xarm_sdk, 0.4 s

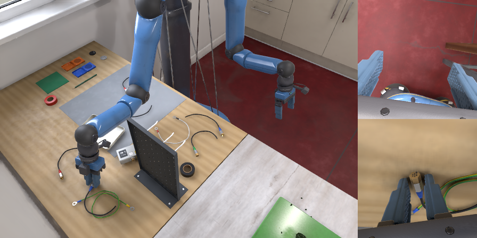R 382 -685 778, 19 -24 -95, 78 62 0, 23. L 502 236 730, 31 1 -95, 18 -98 5, 94. Base. Camera 979 -639 1700, -56 33 -76, 53 85 -3
right.set_servo_cartesian([382.2, -685.4, 778.5, 180.0, 17.9, 128.4])
right.set_gripper_position(209)
left.set_servo_cartesian([502.3, 236.4, 729.7, 177.0, -18.0, 11.1])
left.set_gripper_position(850)
base.move(0.0, 0.0, 0.0)

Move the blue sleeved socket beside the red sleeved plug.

right.set_servo_cartesian([382.3, -685.5, 783.3, 180.0, 18.0, 128.4])
right.set_gripper_position(0)
left.set_servo_cartesian([502.4, 236.4, 729.6, 177.0, -18.0, 11.1])
base.move(0.1, 0.0, 0.0)
